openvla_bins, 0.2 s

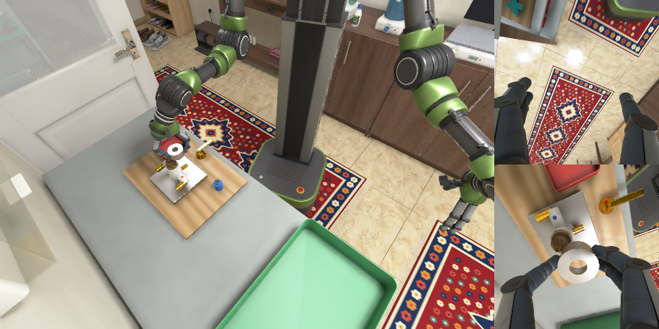R -256 -48 859, 5 60 80, 86 -43 27, 45, tips 0 -31 144, 12 30 146, -12 32 147. L 603 127 724, 5 59 80, 41 -75 52, 126, tips 0 75 145, 12 -74 147, -12 -74 147. Base. Camera 828, -5 -59 -80

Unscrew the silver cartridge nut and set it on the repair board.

157 134 151 129 139 143 60 128 128 128 128 128 128 128 128 128 128 128 128 128 128 128 255 128 128 128 128 128 128 128 128 128 128 128 128
